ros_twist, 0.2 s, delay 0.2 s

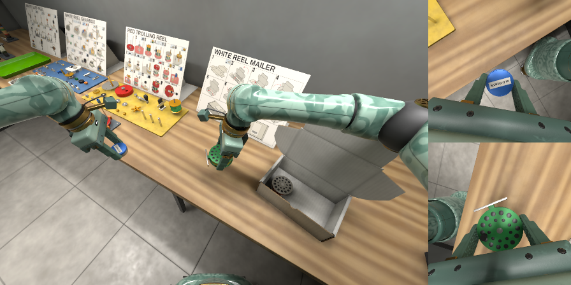R 464 -18 132, 0 26 -97, 100 1 0, 75. L 471 297 156, 7 -25 -96, -96 -27 0, 47. Base. Head 0 50. Camera 152 0 566, 64 0 -77, 0 -100 0

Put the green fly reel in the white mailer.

right_twist: {linear: {x: 0.000, y: 0.000, z: 0.000}, angular: {x: 0.00, y: 0.00, z: 0.00}}
right_gripper: {position: 0.064}
left_twist: {linear: {x: 0.000, y: 0.000, z: 0.000}, angular: {x: 0.00, y: 0.00, z: 0.00}}
left_gripper: {position: 0.037}
cmd_vel: {linear: {x: -0.001, y: 0.003}, angular: {z: -0.03}}
head: {pan: 0.00, tilt: 0.00}
